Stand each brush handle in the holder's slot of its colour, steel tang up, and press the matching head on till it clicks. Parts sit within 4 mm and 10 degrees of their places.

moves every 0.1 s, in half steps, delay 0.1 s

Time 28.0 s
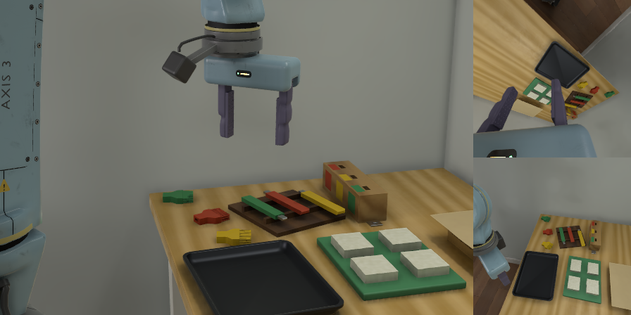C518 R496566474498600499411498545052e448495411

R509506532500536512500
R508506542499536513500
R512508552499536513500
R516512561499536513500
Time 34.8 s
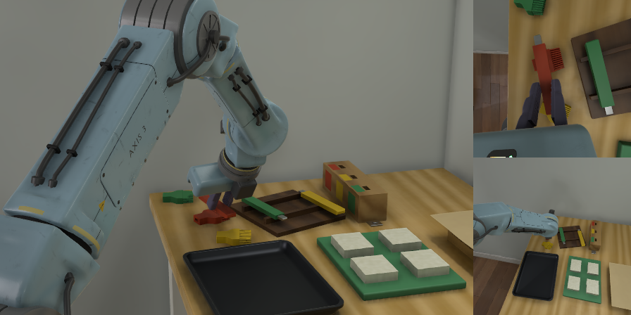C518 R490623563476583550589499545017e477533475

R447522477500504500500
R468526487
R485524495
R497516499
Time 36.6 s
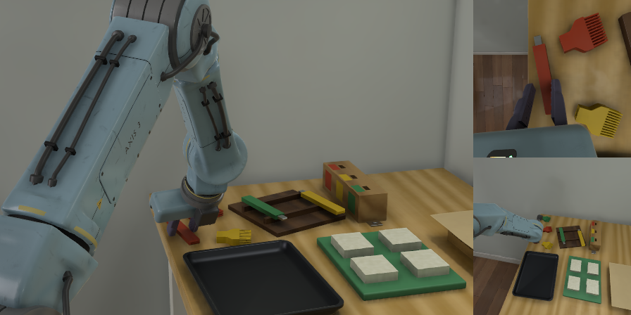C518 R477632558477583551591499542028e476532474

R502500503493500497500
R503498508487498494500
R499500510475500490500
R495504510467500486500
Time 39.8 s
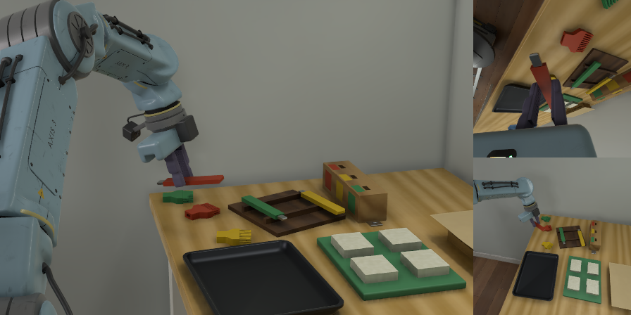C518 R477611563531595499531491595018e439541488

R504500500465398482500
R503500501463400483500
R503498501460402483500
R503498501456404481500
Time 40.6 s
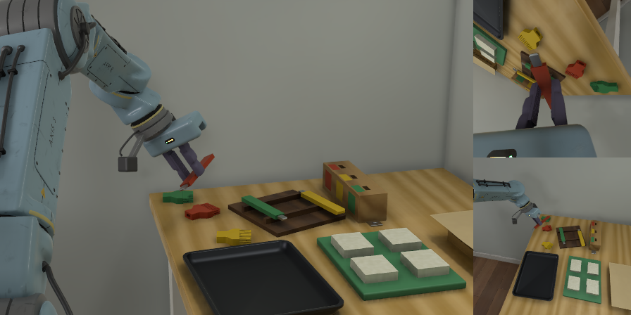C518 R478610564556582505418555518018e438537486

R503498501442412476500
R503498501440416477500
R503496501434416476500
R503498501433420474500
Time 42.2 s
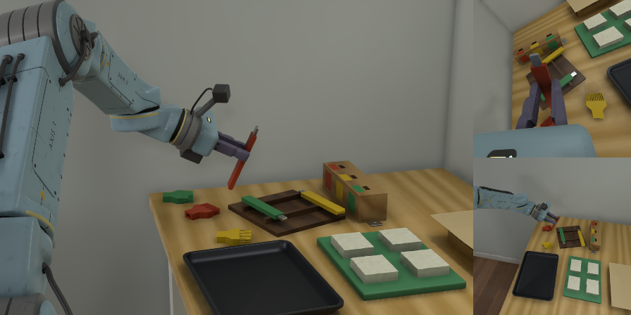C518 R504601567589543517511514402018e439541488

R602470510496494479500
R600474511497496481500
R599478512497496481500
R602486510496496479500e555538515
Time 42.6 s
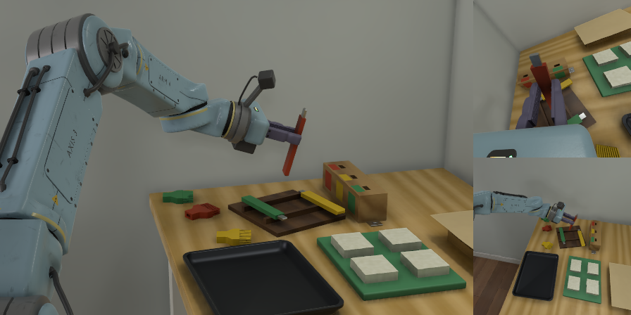C518 R527595570594530519516510402018e447546491

R597496511494496480500
R590506511494496480500
R578512509497496481500
R558516505498496482500
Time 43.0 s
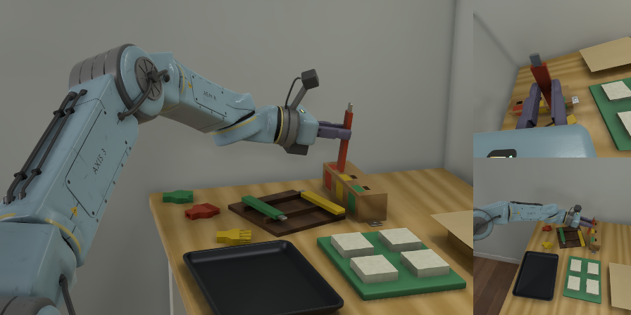C518 R547595573597516520520503402018e459556495

R543518503497498488500
R522516505497498492500
R511514502498498494500
R503510501
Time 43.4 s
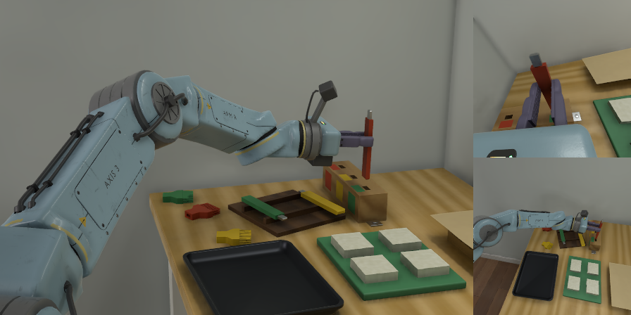C518 R555598574597508522522500402018e464565497

R500508500
hold
hold
hold
R500508500500502500500
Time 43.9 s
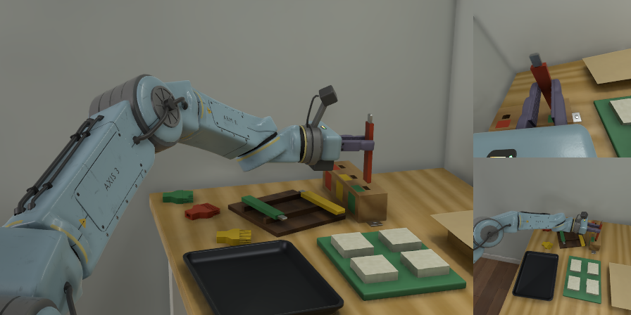C518 R555599574597508522523499403018e464566498

R498514501
R499518503
R498516501
R500520500498500501500
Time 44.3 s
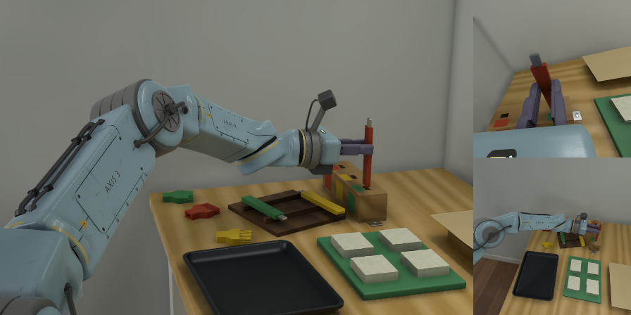C518 R555602574597508522522499402018e464569498

R500526500
R500532500
R500534500
R500528500
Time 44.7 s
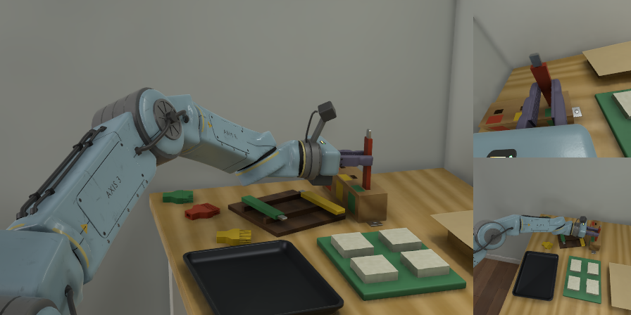C518 R555607574597508521522498402018e465572499

R500524500
R500516500
R500510500
hold
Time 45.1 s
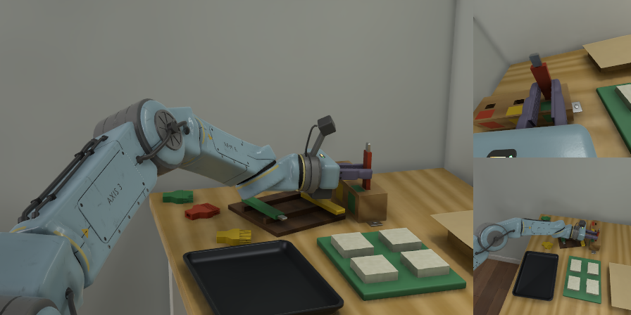C518 R555613574597508522522498402018e465575500

hold
R500502500500500500510
R500502500500500500508
hold
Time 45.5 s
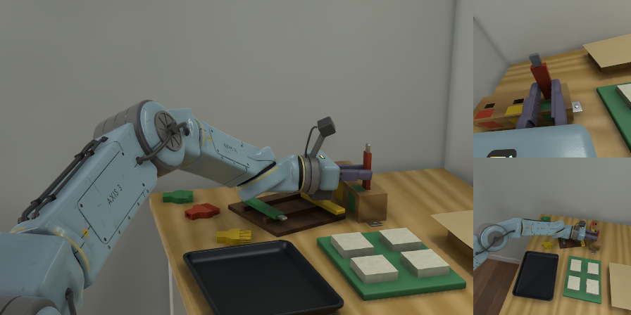C518 R555613574597508522522499402020e465576500

hold
R502498499
R502500496
R501500494
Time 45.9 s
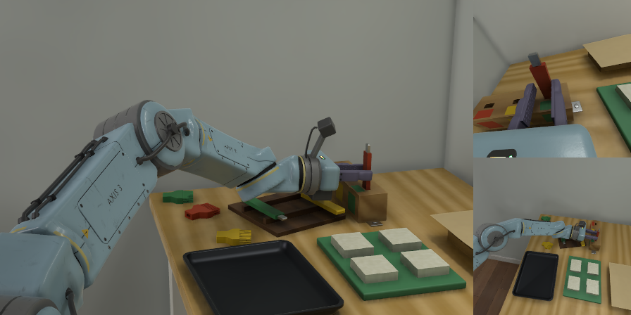C518 R555613574597508522522498402026e465576500

hold
hold
hold
hold
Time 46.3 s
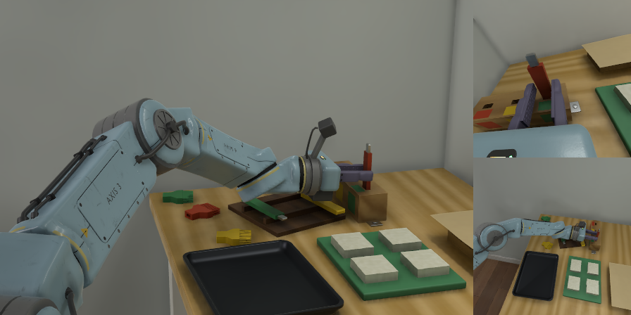C518 R555613573597508522522499402026e464575500

R489498498
R478494495
R463490495497498507500
R455494493493496514500
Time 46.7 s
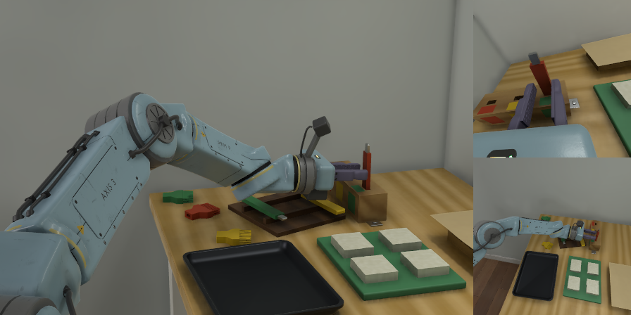C518 R552612573597509522522498402026e462573500

R448494493489494524500
R449498495488492529526
R452502500487492532500
R453508504486490533500
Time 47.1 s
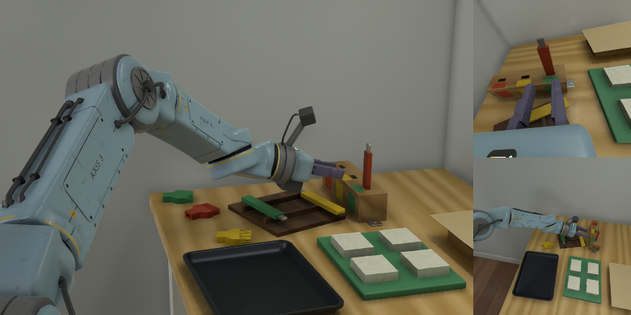C518 R541611571593528525528495404031e457559497

R448510508484490534500
R442510506485490531500
R435512506486490533500
R434514505486492533500
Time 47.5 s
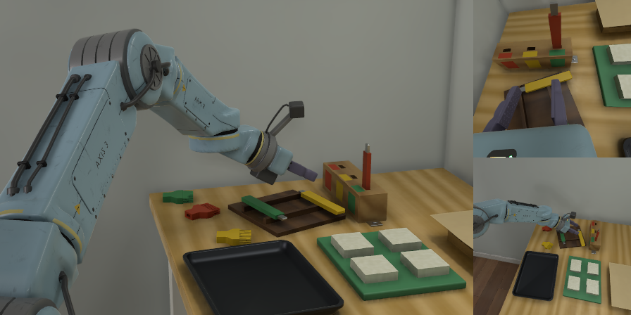C518 R529614572581552527536491407052e460550492

R435512506486492533500
R432516506486490533500
R434516505486490533500
R432518506486490533500
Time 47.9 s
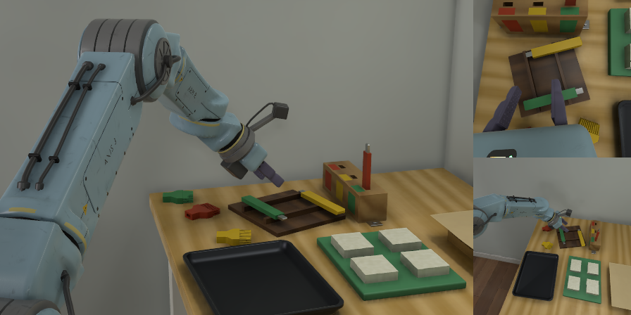C518 R514617573564573524545491411052e463545489

R434518505486490533500
R431518504486490533500
R436516504485492531500
R437518502484492534500
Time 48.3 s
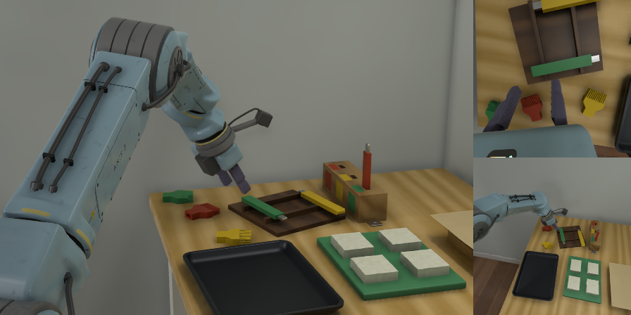C518 R499621574542589519553493416052e467546488

R447516503486490533500
R458516501486490533500
R469514501487492528500
R480512499490494521500
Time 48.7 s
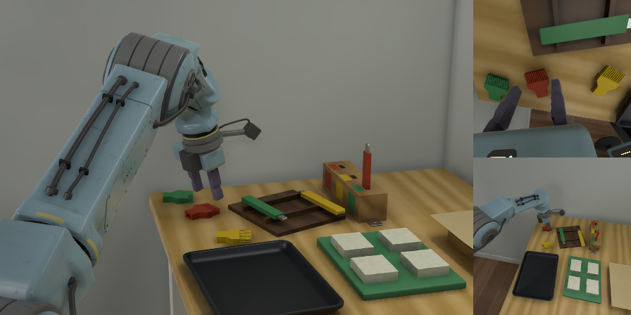C518 R488625574516598509561497421052e471553491

R488508500494498513500
R496508500495498508500
hold
R500506500
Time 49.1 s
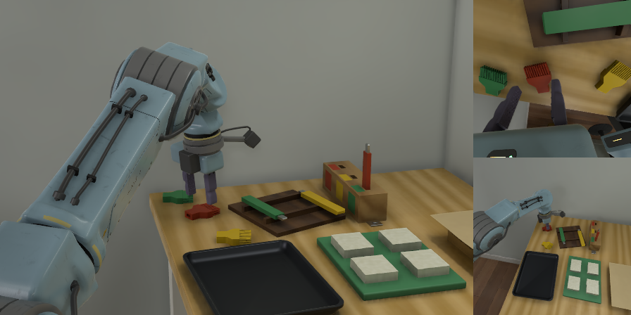C518 R486626574509599505563499422052e472557492

hold
R500504500
hold
hold
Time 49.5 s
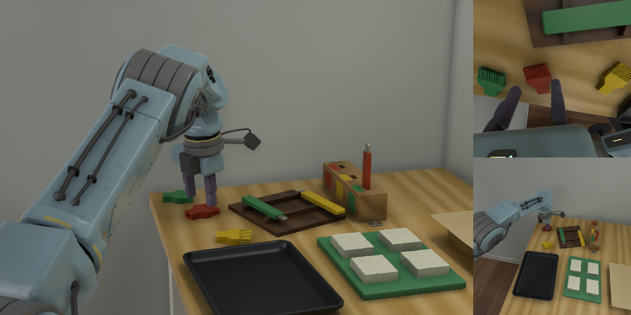C518 R486627574509599505563498422052e472557492

hold
R503512501503500501500
R504524502
R504526502
R501522502
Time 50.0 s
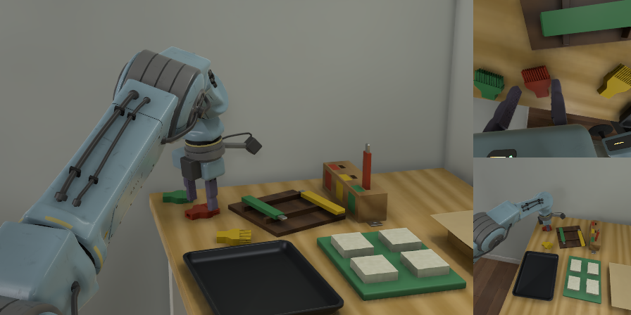C518 R486630574509599507563500422052e473558492

R500514500
R498506501
hold
hold
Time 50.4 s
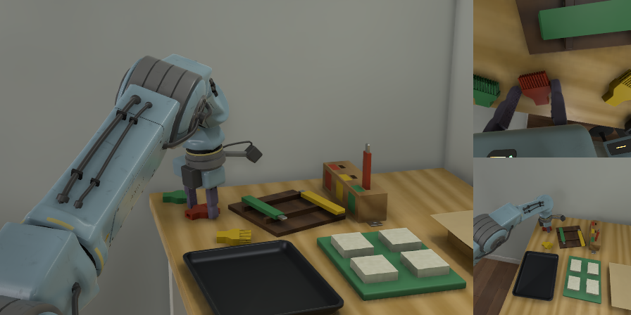C518 R486633575509599507563500422052e473560493

R501500502500500500460
R501500502500500500460
R500500500500500500460
R500500500500500500460
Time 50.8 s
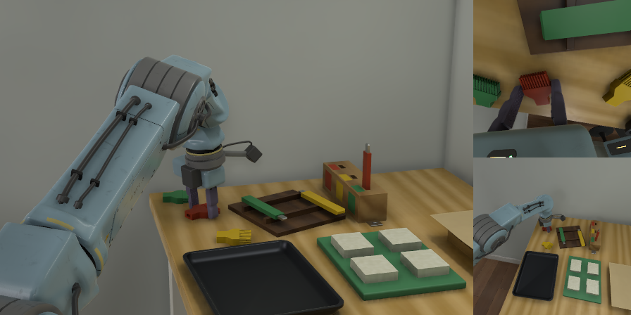C518 R486633575509599507563500422043e473560493

R500500500500500500490
R500500500500500500490
R500498500500500500490
hold
R500500500
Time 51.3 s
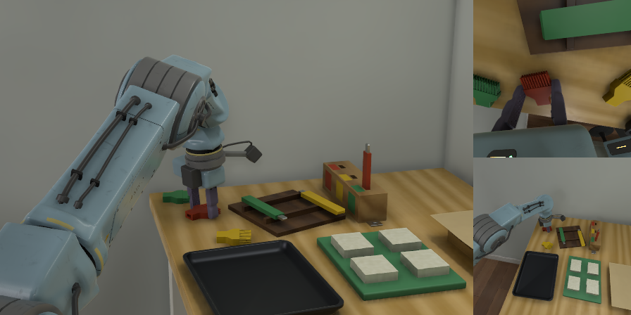C518 R486633575509599507563500422042e473560493

hold
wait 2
R500486500502500496500
R503466501505502490500
R507436500509504480500
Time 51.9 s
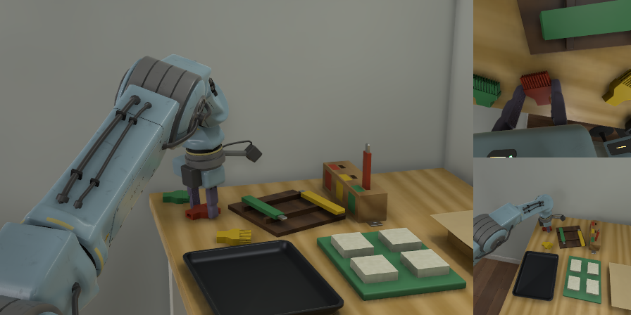C518 R487632575510599507563499422042e473559493

R514418500511506474500
R528414499514508470500
R539430498514508467500
R549438499516508466500
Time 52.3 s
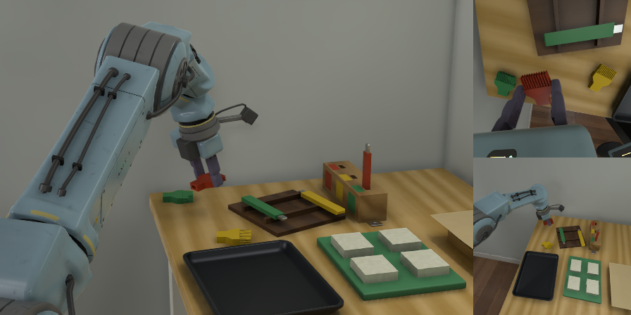C518 R490616575528595515559495419042e467547488

R556440497516508466500e485466481
R563446498516508466500e490474485
R569452496515508464500
R573454495515508464500
